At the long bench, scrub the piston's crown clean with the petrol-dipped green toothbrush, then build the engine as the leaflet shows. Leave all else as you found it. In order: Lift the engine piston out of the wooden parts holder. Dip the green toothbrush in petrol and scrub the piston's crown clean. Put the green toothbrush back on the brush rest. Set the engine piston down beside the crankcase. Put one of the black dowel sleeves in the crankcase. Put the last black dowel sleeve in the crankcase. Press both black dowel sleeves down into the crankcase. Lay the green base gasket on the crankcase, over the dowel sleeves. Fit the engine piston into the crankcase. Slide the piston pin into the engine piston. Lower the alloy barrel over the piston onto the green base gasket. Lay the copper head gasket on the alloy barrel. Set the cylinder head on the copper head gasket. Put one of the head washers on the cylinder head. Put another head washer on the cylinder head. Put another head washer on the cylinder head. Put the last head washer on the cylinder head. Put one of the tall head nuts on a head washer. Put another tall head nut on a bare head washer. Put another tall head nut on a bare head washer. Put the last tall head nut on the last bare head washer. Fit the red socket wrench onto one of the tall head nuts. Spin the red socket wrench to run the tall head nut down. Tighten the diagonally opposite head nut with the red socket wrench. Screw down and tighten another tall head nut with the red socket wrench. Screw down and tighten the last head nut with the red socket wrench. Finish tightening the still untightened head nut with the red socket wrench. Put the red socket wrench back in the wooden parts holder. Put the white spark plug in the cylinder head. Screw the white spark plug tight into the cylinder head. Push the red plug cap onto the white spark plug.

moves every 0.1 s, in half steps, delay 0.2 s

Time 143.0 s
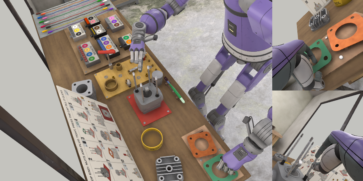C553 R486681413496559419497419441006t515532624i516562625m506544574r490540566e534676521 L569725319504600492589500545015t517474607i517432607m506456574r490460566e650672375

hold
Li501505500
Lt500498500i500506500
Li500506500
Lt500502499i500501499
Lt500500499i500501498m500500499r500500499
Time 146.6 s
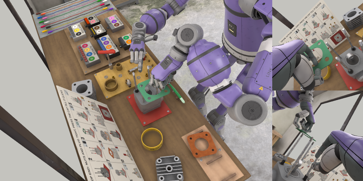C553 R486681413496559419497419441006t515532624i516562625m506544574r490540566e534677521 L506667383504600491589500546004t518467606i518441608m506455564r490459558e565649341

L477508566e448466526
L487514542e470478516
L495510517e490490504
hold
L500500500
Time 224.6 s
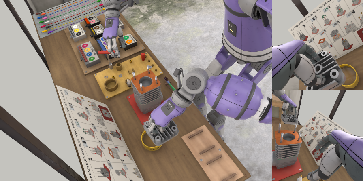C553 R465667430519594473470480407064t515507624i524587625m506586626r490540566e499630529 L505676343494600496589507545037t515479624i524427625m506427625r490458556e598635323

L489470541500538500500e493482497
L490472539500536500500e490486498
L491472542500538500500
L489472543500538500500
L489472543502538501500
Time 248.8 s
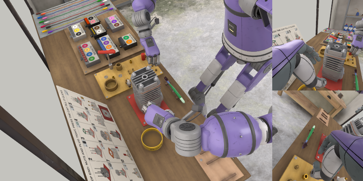C553 R497706445494600494543497410012t517527607i517567608m507543574r490540566e507637536 L506669352514578561591514462049t515485624i524422626m506421625r490459566e593638325

R485538520
R492524508502496501500
hold
hold
hold
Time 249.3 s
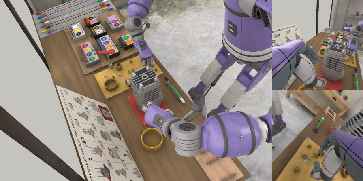C553 R492717452495600494549497413013t518527607i517567608m507543574r490540566e507639535 L506670352514578560591513462049t515485624i524422626m506421625r490459566e593638325

R507508503
R513518505
R512528507
R508532506
R504528502
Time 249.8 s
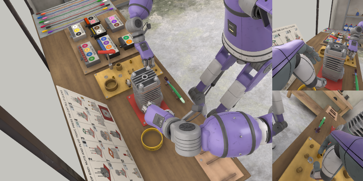C553 R493720453495600494549498413013t518527607i517567608m507543574r490540566e508640535 L506670352514578561591514462049t515485624i524422626m506421625r490459566e593638325

R500520500
hold
R502504501
hold
hold
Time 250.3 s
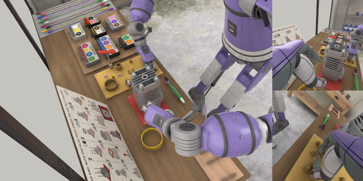C553 R494725453495600494549498413013t517527606i517567607m507543574r490540566e508642534 L506669352514578561591514462049t515485624i524422626m506421625r490459566e593638325

Rt500505500i500495500
hold
hold
R500502500i500496500
Ri500496500
Rt500502501i500496501
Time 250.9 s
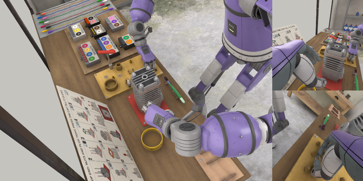C553 R494725453495600494549498413005t517532606i518562607m507543574r490540566e509642534 L506670352514578561591514462049t515485624i524422626m506421625r490459566e593638325

Rt500499500i500499500
Rt500502499i500498499m500500498r500500498
Rt501502498m500500497r500500497
Rt501504499i501496499m500500497
Rm500500497r500500497
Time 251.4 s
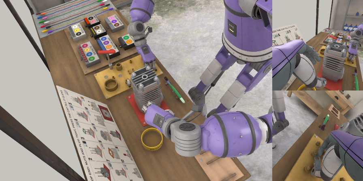C553 R494725453495600494549498413005t517532606i518560607m507544572r490540564e508642534 L506670352514578561591514462049t515485624i524422626m506421625r490459566e593638325

Rm500500497r500500497
Rt500503498m500500497
Rm500500497r500501497
R500498500
R500490500m500500497r500501498
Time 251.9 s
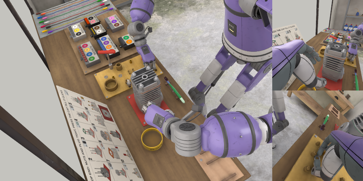C553 R494725453495600494549498413004t518532606i519560608m507544568r490540560e508642534 L506670352514578561591514462049t515485624i524422626m506421625r490459566e593638325

R500484500
R500482500m500501498r500501499
R500486500
hold
hold
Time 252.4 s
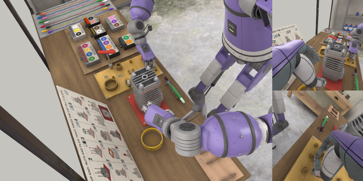C553 R494721453495600495549498413005t518532606i518560608m507544564r490542558e509641535 L506669352514578561591514462049t515485624i524422626m506421625r490459566e593638325

hold
R506486496500502500500
R515470491500504500500
R526454478500506500500
R537440463498508499500e492478503
R543430448498508499500
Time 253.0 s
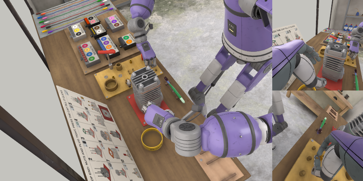C553 R496717452495600495547498412005t518532606i518560608m507545564r490542558e509638537 L506669352514578561591514462049t515485624i524422626m506421625r490459566e593638325

R544424436500510500500
R540420424501512498500
R530424422501512498500
R523424414500510500500
R513426410498510499500
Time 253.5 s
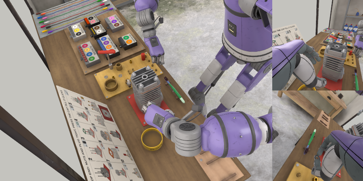C553 R507697436494600495539498408005t518532606i518560608m507545564r490542558e503638530 L506669352514578560591514462049t515485624i524422626m506421625r490459566e593638325

R505430409498512499500t500502499i500495497
R497432408500512500500
R488436404500512500500
R481442404500512500500
R478452411498510499500e474482407
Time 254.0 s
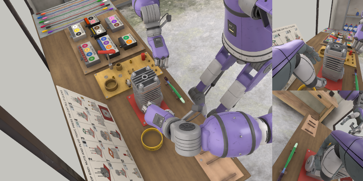C553 R509678411494600495529497404005t518532607i518560608m507545564r490542558e491641505 L506669352514578560591513462049t515485624i524422626m506421625r490459566e593638325

R477466424498508499500
R479484446500506500500
R486498466499504502500
R492502484
hold
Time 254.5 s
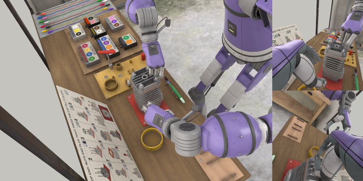C553 R503669391494600496522498402005t518532607i518560608m507545564r490542558e487638487 L506670352514578560591513462049t515485624i524422626m506421625r490459566e593638325

hold
hold
R499504502
R499506502
R499508502
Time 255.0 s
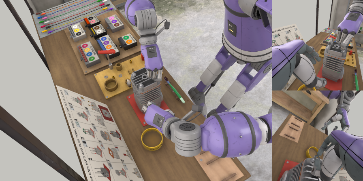C553 R502669390493600496521497402005t518532607i518560608m507545564r490542558e487639487 L506669352514578561591514462049t515485624i524422626m506421625r490459566e593638325

R500506500
R500504500
R500504500
R500506500
R500508500
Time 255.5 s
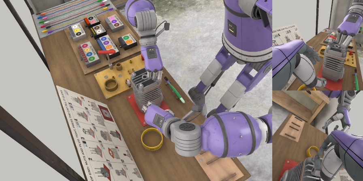C553 R502671390493600495521497402005t518532607i518560608m507545564r490542558e487639487 L506670352514578561591514462049t515485624i524422626m506421625r490459566e593638325

hold
hold
hold
R500508500t500501499i501498499
R500512500t500501500i500499500
R499496502t500499500i500501500
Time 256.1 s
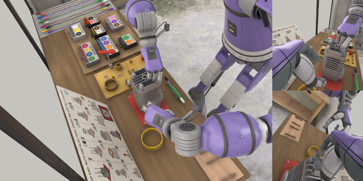C553 R502672390493600496521497402005t518532607i518560608m507545564r490542558e487640487 L506669352514578561591514462049t515485624i524422626m506421625r490459566e593638325

R498476504500502500500t500498500i499502500
R494464519502512501500t500496500i500504500m500500501r500500501
R488462540502522501500t500495500i499506500m500499505r500499504
R476476559501530503500m500499507r500499505
R464496572501534503500m500499507r500499505
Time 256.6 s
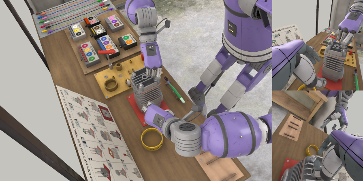C553 R501666395493600497513498401010t518529607i518564608m507544566r490542559e487637491 L506670352514578561591514462049t515485624i524422626m506421625r490459566e593638325

R453512572503536503500r500499504
R448520569503538503500m500500503r500499503
R445530564503538503500
R442534556503538503500r500500501
R440540551503538503500e518500544
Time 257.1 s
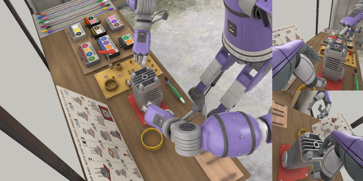C553 R488670413489599502479499402013t518527607i517567608m507543574r490540565e491637509 L506670352514578561591514462049t515485624i524422626m506421625r490459566e593638325

R440542546503538503500
R439546544503536503500
R437550541503536503500
R436552539503538503500
R438552535501538503500 L500500500
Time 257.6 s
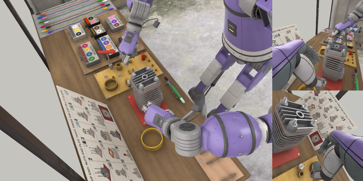C553 R472681426489599508446501416013t518527607i517567608m507543574r490540566e495639518 L506670352514578561591514462049t515485624i524422626m506421625r490459566e593638325

R437554532502538505500
R436554530502538505500
R435558527503538503500
R436558523503538503500
R437560522502538505500e498524469
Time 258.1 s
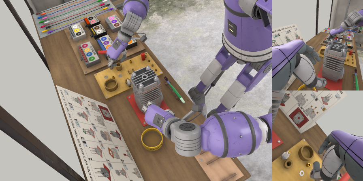C553 R454696435490599514420500440013t518527607i517567608m507543574r490540566e497644517 L506670352514578560591513462049t515485624i524422626m506421625r490459566e593638325

R438562520502538505500
R439562516502536505500
R445562512503534503500
R460550507501528503500
R475534503501520503500
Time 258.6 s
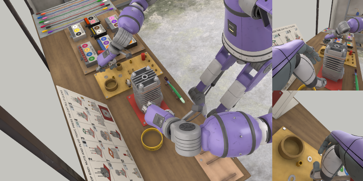C553 R438713441493598519404499470013t518527607i517567608m507543574r490540566e497652507 L506670352514578560591513462049t515485624i524422626m506421625r490459566e593638325

R488518502
R498506499499502502500
R500500500
hold
hold
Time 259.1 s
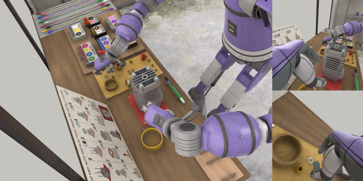C553 R435718441493598520402497479013t518527607i517567608m507543574r490540566e497655503 L506670352514578560591514462049t515485624i524422626m506421625r490459566e593638325

hold
R500510500
R499520502
R499528502
R500528500
R501524498
R501516498
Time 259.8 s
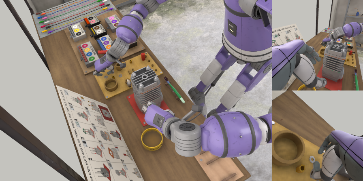C553 R435722442493598520402497479013t518527607i517567608m507543574r490540566e498657501 L506670352514578561591513462049t515485624i524422626m506421625r490459566e593638325

R500510500
hold
hold
hold
Rt500505500i501495500
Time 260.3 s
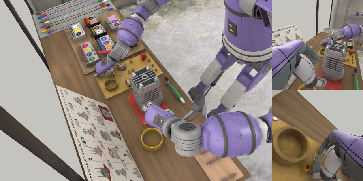C553 R435725441493598520402497479013t517527606i517567608m507543574r490540566e499657501 L506670352514578561591514462049t515485624i524422626m506421625r490459566e593638325

hold
hold
Ri500496500
Rt500502500i500496500
Ri500496501
Rt500503501i500496501
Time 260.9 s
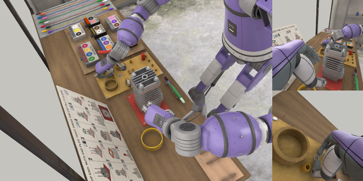C553 R435725441493598520402497479006t517531606i518561607m507543574r490540566e499657501 L506670352514578561591514462049t515485624i524422626m506421625r490459566e593638325

Rt501500500i500499500
Rt501503498i501498498m500500498r500500498
R501506503m500500497r500500497
Rt501504499i501496499m500500497
Rt500503499m500500497r500500497
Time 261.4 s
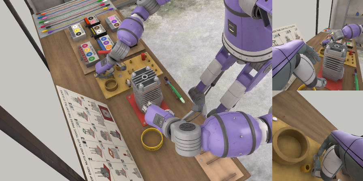C553 R435725441493598520402497479004t517532606i518560607m507543573r490540565e499657501 L506670352514578561591514462049t515485624i524422626m506421625r490459566e593638325

hold
Rm500500497r500500497
hold
Ri500495498m500500497r500501497
R502500501
R502492501m500501498
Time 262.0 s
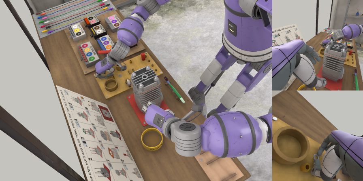C553 R435724441493598519402497479004t517532606i519560608m507543568r490540560e499657501 L506670352514578561591514462049t515485624i524422626m506421625r490459566e593638325

R500484500m500501498r500501499
R500478500e491486505
R503470497500496500500
R508456490500490500500
R521438481500486500500
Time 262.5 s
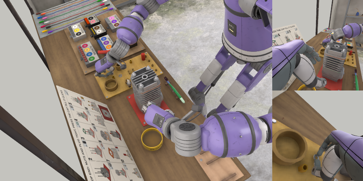C553 R435721441493598520402497479004t517532607i518560608m507544565r490542557e497655502 L506670352514578561591514462049t515485624i524422626m506421625r490459566e593638325

R535422467500482500500
R549416455501478498500
R555414445501476498500e484474498
R562418439500474500500e483474489
R565422436500474500500
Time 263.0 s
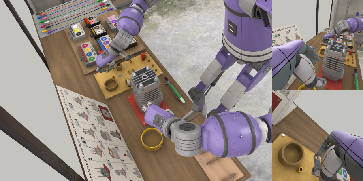C553 R444702433490598518407497463004t517532607i518560608m507544565r490542557e495649505 L506670352514578561591514462049t515485624i524422626m506421625r490459566e593638325

R568426435501474498500
R568428435501476498500
R569430433501476498500
R571434432501476498500e482480445
R567442437500478500500
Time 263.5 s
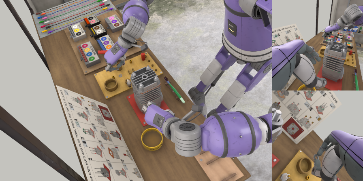C553 R461681416486598515418497442004t517532607i518560608m507544565r490542557e491645496 L506670352514578561591513462049t515485624i524422626m506421625r490459566e593638325

R561450441500480500500
R550468452500482500500
R533488466500488500500
R518502482501494498500
R508502492
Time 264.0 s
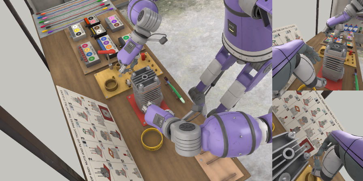C553 R477669400483598513431497428004t517532607i518560608m507544565r490542557e488642483 L506670352514578561591513462049t515485624i524422626m506421625r490459566e593638325

R503500499498498499500
R500500500
hold
hold
R497504501
